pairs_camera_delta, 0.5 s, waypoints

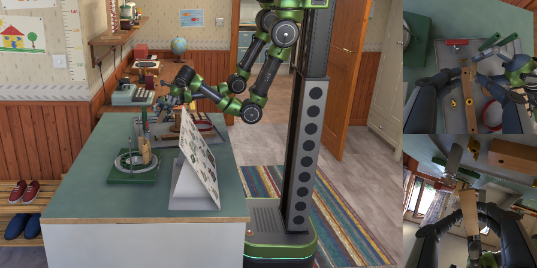R -204 -93 1881, -3 62 -78, 90 35 25, 20, tips 0 -19 144, 12 18 147, -12 19 146. L -171 -138 1829, -44 74 51, -1 -56 83, 29, tips 0 24 146, 12 -23 147, -12 -23 147. Base. Camera 790, 2 -92 -39

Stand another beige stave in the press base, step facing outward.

R: position x=+0 y=+0 z=+0 grip=-15 thumb thumb_x=+0 thumb_y=+26 thumb_z=-12 index index_x=+0 index_y=-23 index_z=-10 middle middle_x=+0 middle_y=-22 middle_z=-9 | L: position x=-6 y=+11 z=+10 rotation rx=-0.7 ry=+0.0 rz=+1.2 grip=-12 thumb thumb_x=+0 thumb_y=-7 thumb_z=+0 index index_x=+0 index_y=+7 index_z=+0 middle middle_x=+0 middle_y=+7 middle_z=+0
